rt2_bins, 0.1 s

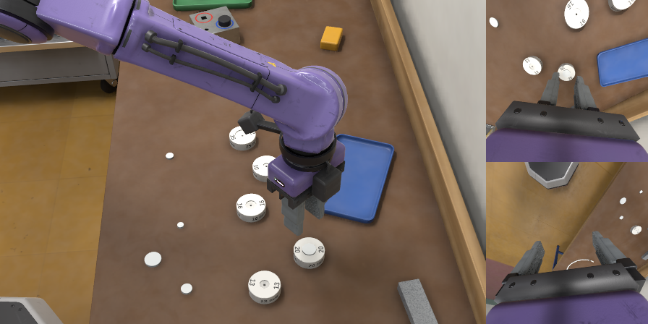R 418 72 283, 0 0 -100, 0 100 0, 94. L 551 494 85, -1 0 -100, 0 100 0, 31. Camera 947 69 808, -53 43 -73, 67 74 -5

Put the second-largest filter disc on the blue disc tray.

0 128 128 128 128 128 128 0 129 128 124 128 128 128 171
